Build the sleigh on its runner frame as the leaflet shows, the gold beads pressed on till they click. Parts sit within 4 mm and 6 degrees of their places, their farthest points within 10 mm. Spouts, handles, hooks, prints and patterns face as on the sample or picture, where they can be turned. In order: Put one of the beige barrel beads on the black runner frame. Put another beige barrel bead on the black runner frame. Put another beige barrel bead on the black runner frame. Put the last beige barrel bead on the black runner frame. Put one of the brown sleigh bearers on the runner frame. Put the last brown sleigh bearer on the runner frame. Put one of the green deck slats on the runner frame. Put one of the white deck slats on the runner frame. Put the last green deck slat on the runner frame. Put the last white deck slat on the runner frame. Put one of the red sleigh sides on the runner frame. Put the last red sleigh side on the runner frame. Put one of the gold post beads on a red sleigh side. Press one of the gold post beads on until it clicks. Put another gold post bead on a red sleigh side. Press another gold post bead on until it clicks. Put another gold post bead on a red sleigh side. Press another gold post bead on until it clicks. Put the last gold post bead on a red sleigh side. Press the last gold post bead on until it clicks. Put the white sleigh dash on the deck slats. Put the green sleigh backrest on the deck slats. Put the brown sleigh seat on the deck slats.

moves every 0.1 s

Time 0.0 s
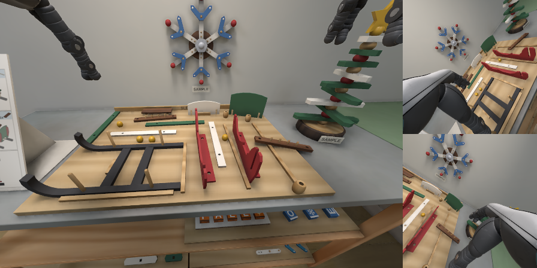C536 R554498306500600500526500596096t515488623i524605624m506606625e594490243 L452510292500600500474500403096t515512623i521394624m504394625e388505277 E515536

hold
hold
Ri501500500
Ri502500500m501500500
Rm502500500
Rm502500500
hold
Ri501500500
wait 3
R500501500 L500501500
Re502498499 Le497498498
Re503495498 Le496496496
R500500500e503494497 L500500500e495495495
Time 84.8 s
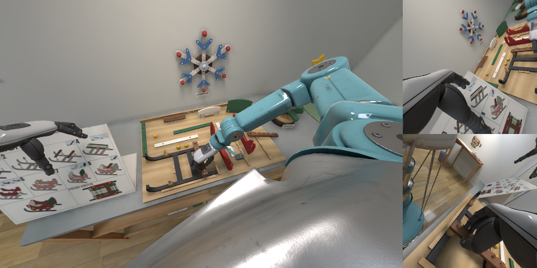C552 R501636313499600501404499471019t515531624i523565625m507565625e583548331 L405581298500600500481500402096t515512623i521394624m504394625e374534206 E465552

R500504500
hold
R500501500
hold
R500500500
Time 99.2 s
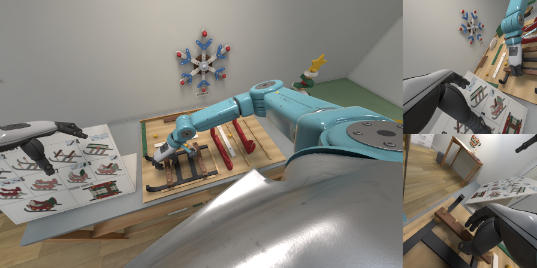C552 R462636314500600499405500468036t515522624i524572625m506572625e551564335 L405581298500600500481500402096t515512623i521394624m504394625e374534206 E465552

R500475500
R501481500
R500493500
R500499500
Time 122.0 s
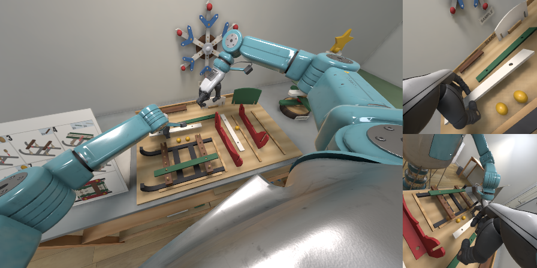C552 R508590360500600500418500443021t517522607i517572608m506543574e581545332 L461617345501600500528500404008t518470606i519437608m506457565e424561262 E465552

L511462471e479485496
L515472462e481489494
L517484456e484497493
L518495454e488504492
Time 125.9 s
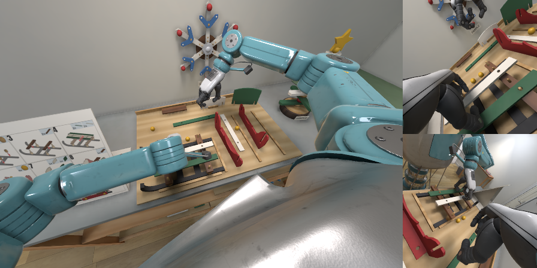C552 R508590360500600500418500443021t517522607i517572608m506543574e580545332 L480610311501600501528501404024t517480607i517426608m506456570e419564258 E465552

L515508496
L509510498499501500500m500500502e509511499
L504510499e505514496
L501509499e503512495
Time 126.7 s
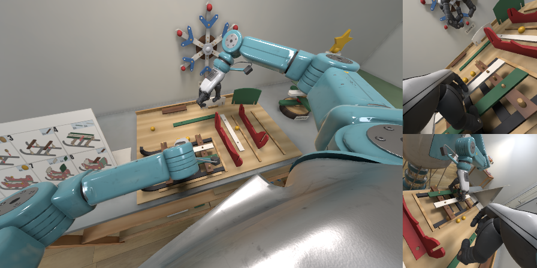C552 R508590360500600500418500443021t517522607i517572608m506543574e581545332 L485615310500600501528501404023t516479605i517426606m506457574e424570258 E465552

L499513499t501501501i500499502
L499513499i499499503
hold
hold
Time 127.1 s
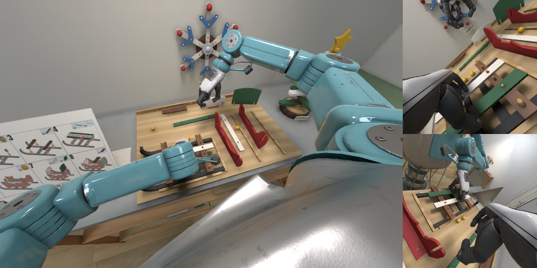C552 R508590360500600500418500443021t517522607i517572608m506543574e581545332 L485615310501600500528500404023t515479605i517427606m506457574e424572257 E465552

L499507499t501504502i499496503
L499501499t501505502i499495504
L499494499
L499488500t501503501i499495503
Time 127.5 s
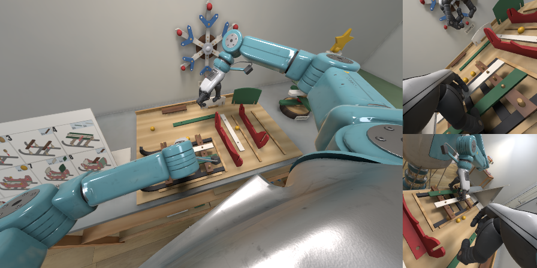C552 R508590360500600500418500443021t517522607i517572608m506543574e581544332 L485613310500600500527500404029t516484607i516423610m506457574e424571257 E465552

L500486500t500499500i499498500
L500488500t500498499i500501498
L500493500i501502498
hold
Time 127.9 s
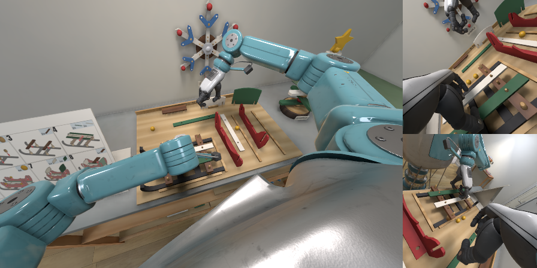C552 R508590360500600500418500443021t517522607i517572608m506543574e581544332 L485609310500600500527500404027t516482607i516423608m506457574e424569258 E465552

hold
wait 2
L492491496500501500500
L483483491500503500500
L471481485500506500500e466489487
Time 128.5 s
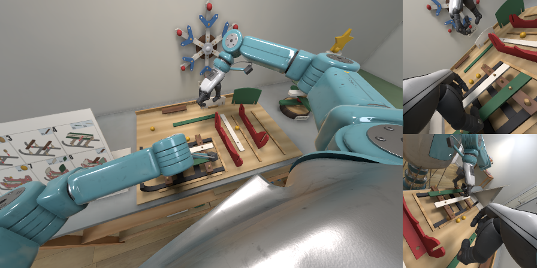C552 R508590360500600500418500443021t517522607i517572608m506543574e581544332 L482605308500600500525500403027t516482607i516424608m506457574e420568257 E465552

L462483480500508500500e456488479
L457486477500509500500e452490471
L456488477500509500500e453491465
L456490477500509500500e456489459
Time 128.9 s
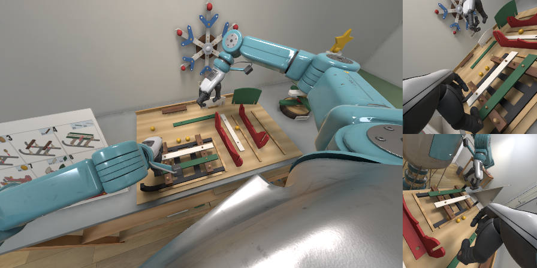C552 R508590360500600500418500443021t517522607i517572608m506543574e581544332 L464599299500600500513500401027t516482607i516424608m506457574e401564245 E465552

L456490476500509500500
L455491476499509500500
L455492477499509501500
L455491477500510500500
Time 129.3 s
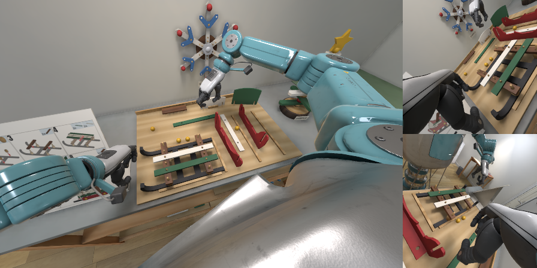C552 R508590360500600500418500443021t517522607i517572608m506543574e581545332 L447595290500600500501500400027t516482607i516424608m506457574e384559224 E465552

L456491477500509500500
L457492477500509500500
L460493479499508500500
L467494483499507500500
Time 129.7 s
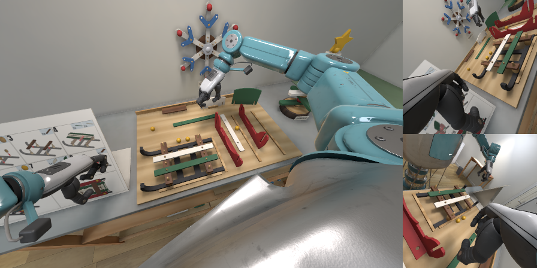C552 R508590360500600500418500443021t517522607i517572608m506543574e581545332 L427591279500600500486500401027t516482607i516424608m506457574e376551199 E465552

L476495488500505500500
L487498493
hold
hold
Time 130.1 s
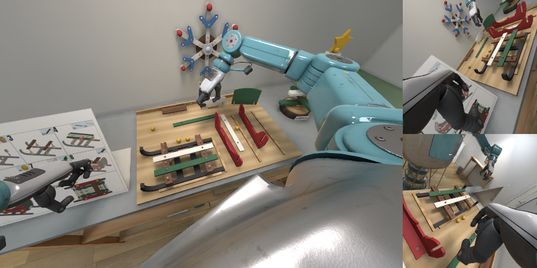C552 R508590360500600500418500443021t517522607i517572608m506543574e581545332 L420590276501600500481500402027t516482607i516424608m506457574e376549191 E465552

L500500501
hold
R500501500 L500501500e500496501
Re500495499 Le500494500
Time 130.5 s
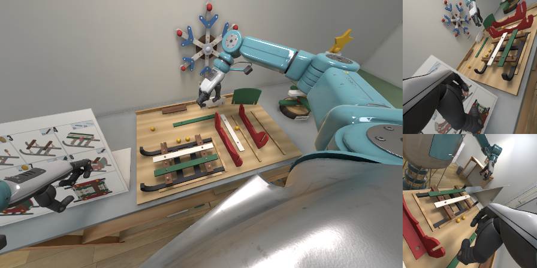C552 R508590360500600500418500443021t517522607i517572608m506543574e581545332 L420590276501600500481500402027t516482607i516424608m506457574e376548191 E465552

Re500493499 Le501494499
Re499492498 L500501500e503494498
Re498491498 Le503492498
R499501500e498489498 L500501500e504490498
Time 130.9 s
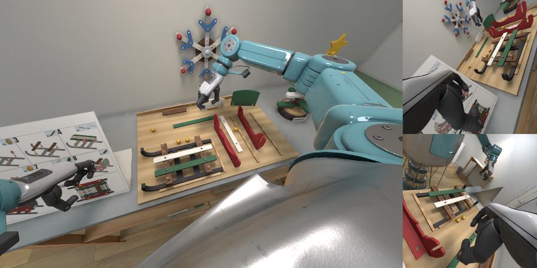C552 R507595361500600500418500443021t517522607i517572608m506543574e579545333 L419595277500600500481500402027t516482607i516424608m506457574e376549192 E465552

Re497489497 Le504490498
Re497488497 Le505488498
Re497487497 Le505488498
Re497487497 Le505488498
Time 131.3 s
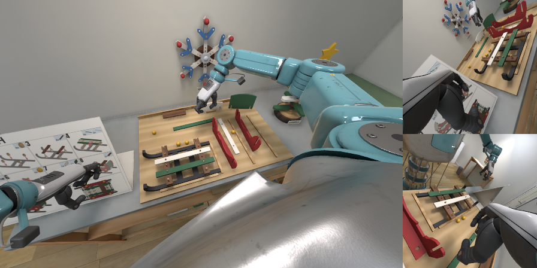C552 R505603363500600500418500443021t517522607i517572608m506543574e576548334 L418603279500600500481500402027t516482607i516424608m506457574e376553193 E465552

Re497487497 Le505488498
Re496487497 L500500500e504487499
R500500500e496488497 Le504488499
Re496489497 Le504489499
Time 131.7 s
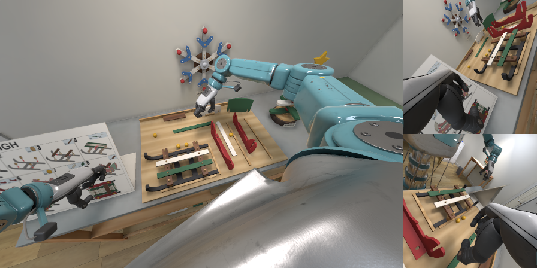C552 R504611365500600500418500443021t517522607i517572608m506543574e573550335 L417611281500600500481500402027t516482607i516424608m506457574e377555194 E465552

R500499500e496489497 Le504489499
Re496489497 L500499500e504489500
Re496491498 L500499500e503491500
Re498494498 Le502494500
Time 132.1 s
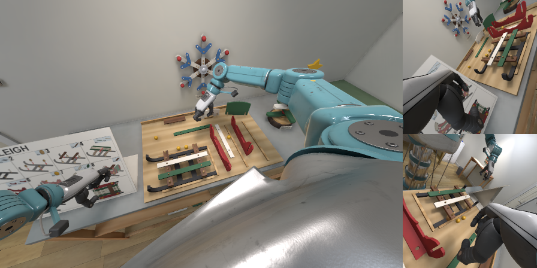C552 R503618366500600500418500443021t517522607i517572608m506543574e570554335 L416618283500600500481500402027t516482607i516424608m506457574e377558195 E465552

L500499500
L500499500
hold
hold
hold
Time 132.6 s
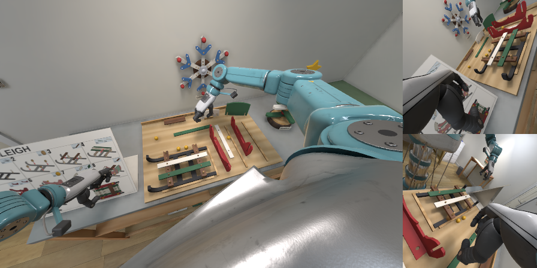C552 R503620367500600500418500443021t517522607i517572608m506543574e569555335 L415620283500600500481500402027t516482607i516424608m506457574e377559195 E465552

hold
R499498502500507500500t500501499i500498499
R498497504500514500500t500504499i500496498m500500499
R497500505500517500500t500502499i500498499m500501500
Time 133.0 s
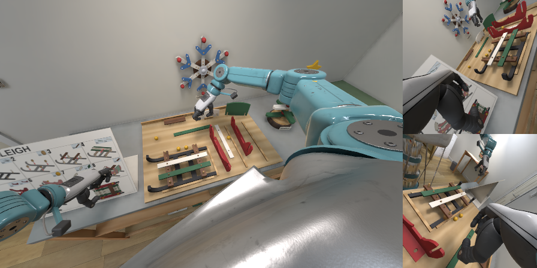C552 R503619368500600500411500454018t517524606i517569607m506543573e571554335 L415620283500600500481500402027t516482607i516424608m506457574e377559195 E465552

R497504505500518500500t500505499i500496499m500500498
R497506505500519500500t500500501i500501501m500500501
R497507505500519500500t500499501
R496507505500519501500
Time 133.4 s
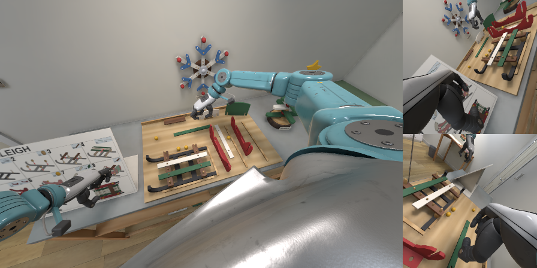C552 R501622370500600500402500481017t517525606i517569607m506543574e575555333 L415620283500600500481500402027t516482607i516424608m506457574e377559195 E465552

R496507505500519501500
R497507505500519500500e505496498
R497508505500519500500e503495499
R497508506501519500500
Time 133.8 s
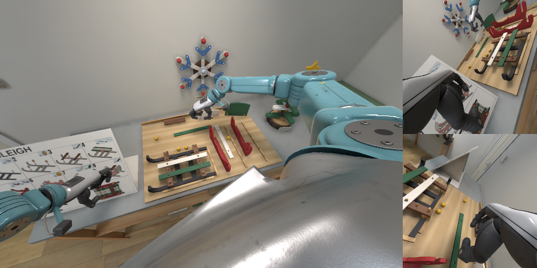C552 R499626373500600500400500509018t517524606i517570608m506543574e577555333 L415620283500600500481500402027t516482607i516424608m506457574e377559196 E465552

R497509505500518500500
R496508506500518500500
R496508505500519500500
R496508505500519500500
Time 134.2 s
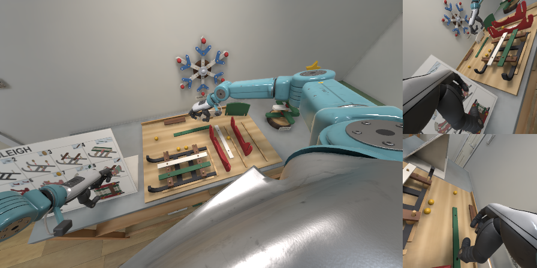C552 R498629375500600500405500533018t517524606i517570608m506543574e577554333 L415620283500600500481500402027t516482607i516424608m506457574e377559196 E465552

R496508505500519500500
R497509505500519500500
R497510505500519500500
R496511506500519500500
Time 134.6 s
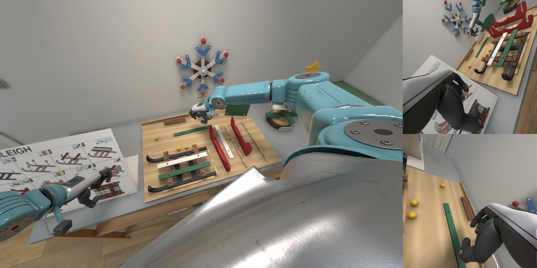C552 R497633377500600500418500557018t517524606i517570608m506543574e576556333 L415620283500600500481500402027t516482607i516424608m506457574e377559196 E465552

R496511506500520500500
R497512506501520500500
R497512505501519501500
R497514505500519501500
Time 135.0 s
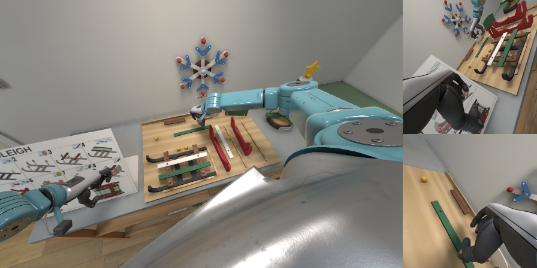C552 R495639379500600500440500580018t517524606i517570608m506543574e572562332 L415620283500600500481500402027t516482607i516424608m506457574e377559196 E465552

R497516505500519500500
R496519505500519500500
R496521505500518500500
R497524504500514500500e481514498
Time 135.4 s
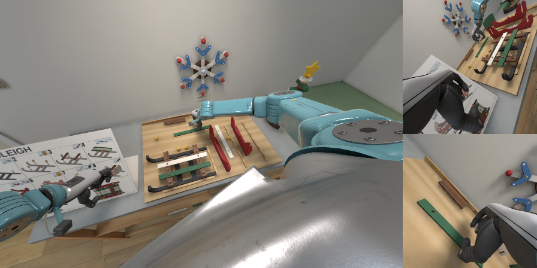C552 R494646381500600500462500592018t517524606i517570608m506543574e565569331 L415620283500600500481500402027t516482607i516424608m506457574e377559196 E465552

R498524503501510500500
R499515501
hold
R501500500500500500500
hold
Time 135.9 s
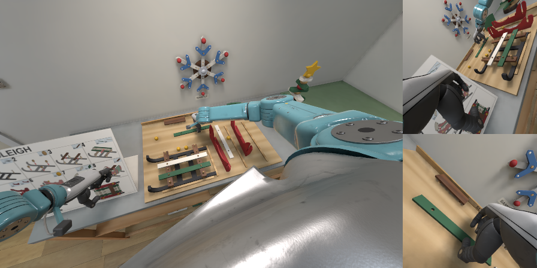C552 R493653382500600500470500595018t517524606i517570608m506543574e561573330 L415620283500600500481500402027t516482607i516424608m506457574e377559196 E465552

hold
hold
hold
R500505500
R500511501500500499500
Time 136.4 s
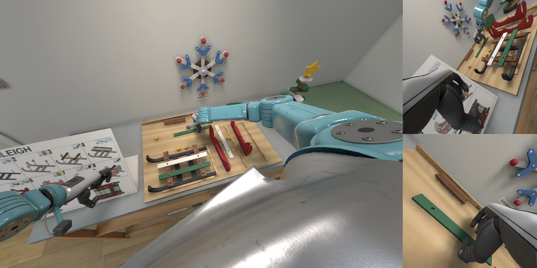C552 R493654382500600500470500595018t517524606i517570608m506543574e561573330 L415620283500600500481500402027t516482607i516424608m506457574e377559196 E465552

R500513500
R499512500
R500510500
R500507500
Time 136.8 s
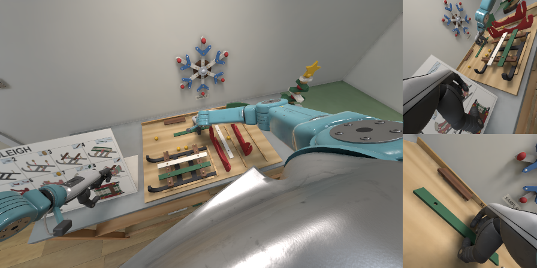C552 R493659382500600500470500595018t517524606i517570608m506543574e558576329 L415620283500600500481500402027t516482607i516424608m506457574e377559196 E465552

R500504500
hold
hold
Rt501503500i500498501
Rt501505500i500496501
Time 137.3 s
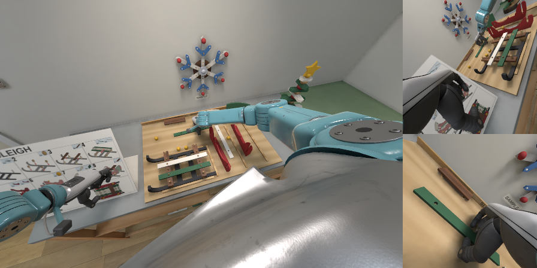C552 R493659382500600500470500595016t517525606i517569607m506543574e558576329 L415620283500600500481500402027t516482607i516424608m506457574e377559196 E465552

hold
Rt500503500i500495500
Ri501495500
Rt500502500i501495500
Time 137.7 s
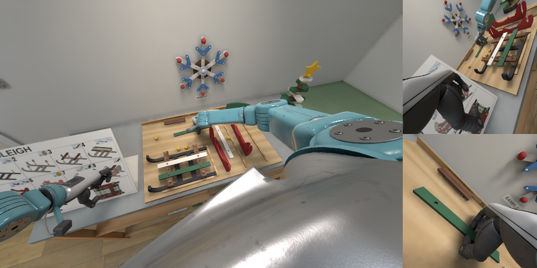C552 R493659382500600501470500595010t517529606i518564608m506543574e558576329 L415620283500600500481500402027t516482607i516424608m506457574e377559196 E465552

Rt500498500i500499500
Rt500502498i500497498m500500498
Rt500506497i501494497m500500497
Rt500507497i501494497m500500497
Rt501508497i502492497m500500497
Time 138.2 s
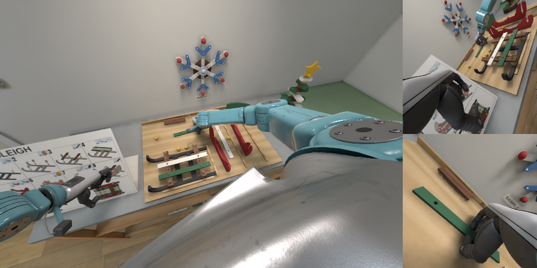C552 R493659382500600500470500595009t518530606i518563607m506543571e558576329 L415620283500600500481500402027t516482607i516424608m506457574e377559196 E465552

Rm500500497
Rm500500497
Ri501491497m500500497
hold
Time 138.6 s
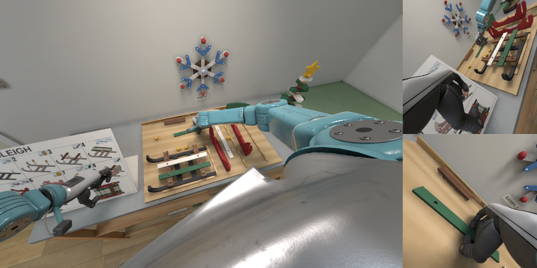C552 R493659382500600500470500595008t518530606i519563607m506544568e558576329 L415620283500600500481500402027t516482607i516424608m506457574e377559196 E465552

R500499500m500500497
R500488499
R499473498m500500497
R498459495
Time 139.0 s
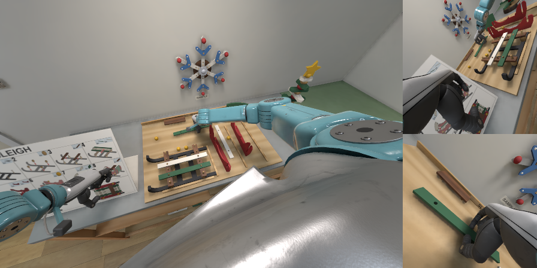C552 R493656382500600500470500595008t518530606i518563608m506544565e560574330 L415620283500600500481500402027t516482607i516424608m506457574e377559195 E465552

R498452491e517477509
R496451484m500502499
R494456476
R492464466499501500500
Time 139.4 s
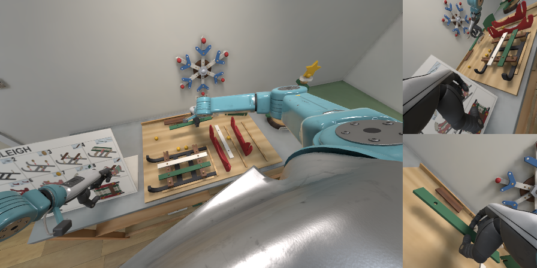C552 R492634375500600501470499595009t518530606i518563608m506545563e567565332 L415620283500600500481500402027t516482607i516424608m506457574e377559196 E465552

R490475457
R489487452
R488498449e492508499
R488505449500501500500e487512498
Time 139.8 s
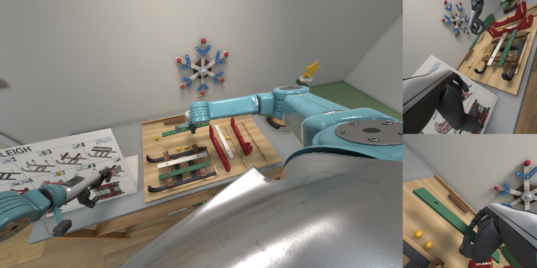C552 R487627355500600500471500596009t518530606i518563608m506545563e567566332 L415620283500600500481500402027t516482607i516424608m506457574e377559196 E465552

R488511450e483517496
R489518454
R490523460499501500500
R493525473
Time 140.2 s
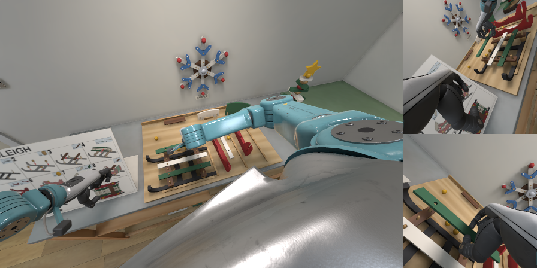C552 R483633338500600501472499596009t518530606i518563608m506545563e560574329 L415620283500600500481500402027t516482607i516424608m506457574e377559196 E465552

R497523487
R499514495
R500505499
hold
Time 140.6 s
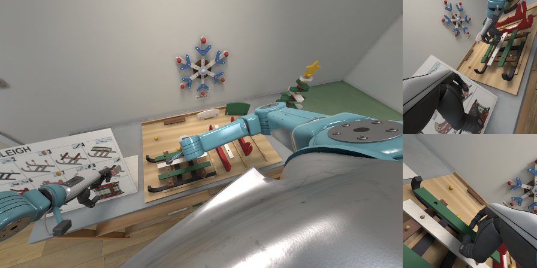C552 R481640332500600500473500596009t518530606i518563608m506545563e558578327 L415620283500600500481500402027t516482607i516424608m506457574e377559196 E465552

hold
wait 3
R501501500501500501500
R502502499502501502500
R503503498502501502500
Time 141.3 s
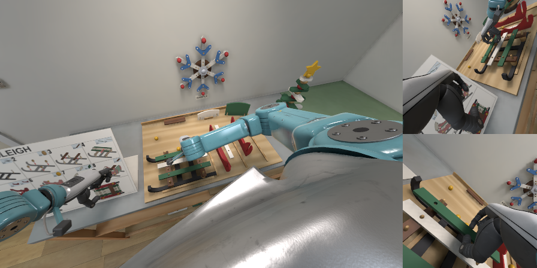C552 R482641332499600501473499596009t518530606i518563608m506545563e559579327 L415620283500600500481500402027t516482607i516424608m506457574e377559196 E465552

R502504499
R500505500
R499506500
R500506500
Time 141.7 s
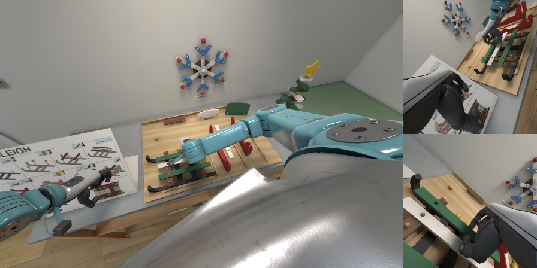C552 R482643332498600502473497596009t518530606i518563608m506545563e559580326 L415620283500600500481500402027t516482607i516424608m506457574e377559196 E465552

R500505500
R500504500
hold
hold
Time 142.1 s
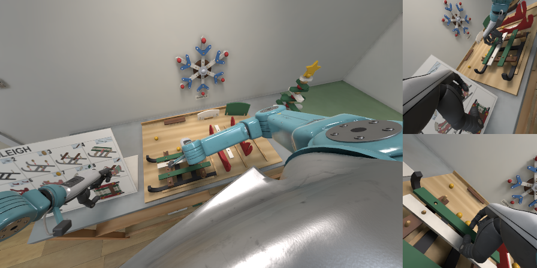C552 R482644332498600502474497596009t518530606i518563608m506545563e559580326 L415620283500600500481500402027t516482607i516424608m506457574e377559196 E465552

hold
R500499500t500504499i500495498
Rt501500500i500499500
R500498500t500499500i500501500
R500498500t500498500i500502500
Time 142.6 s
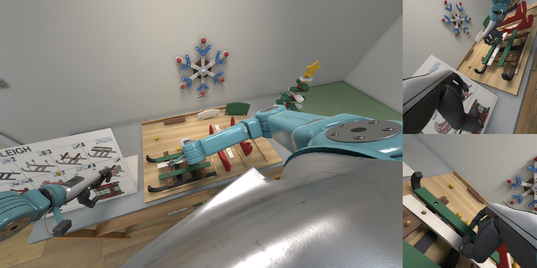C552 R482644332498600502473497596010t518530607i518563608m506545563e559580326 L415620283500600500481500402027t516482607i516424608m506457574e377559196 E465552

R500498500t499497500i500502499
R500498500t499497500i500503500
Rt499496500i499505500m500499505
Rm500498507
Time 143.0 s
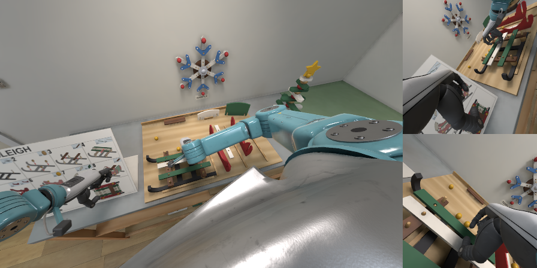C552 R482643332498600502473497596016t517526607i518567608m506545564e559580326 L415620283500600500481500402027t516482607i516424608m506457574e377559196 E465552

Rm500498507
Rm500500506
R501499501500501500500m500500504
R506491505500505500500m500500503e502494503
